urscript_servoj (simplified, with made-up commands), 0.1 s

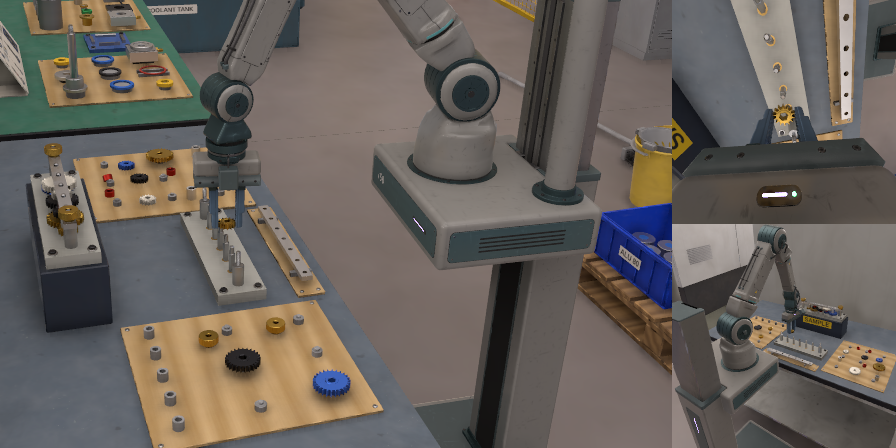R joints 8 33 12 122 -15 27 -68, 483 17 102, 0 0 -100, -99 11 0, 30. Torso joints 580. Base. Camera 768 1485 870, -28 -84 -46, -96 29 5
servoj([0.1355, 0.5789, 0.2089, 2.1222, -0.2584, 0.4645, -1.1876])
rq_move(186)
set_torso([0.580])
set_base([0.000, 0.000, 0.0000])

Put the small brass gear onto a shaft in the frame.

servoj([0.0737, 0.6083, 0.2022, 2.1230, -0.2622, 0.4376, -1.1330])
rq_move(209)
set_base([0.000, 0.000, 0.0002])
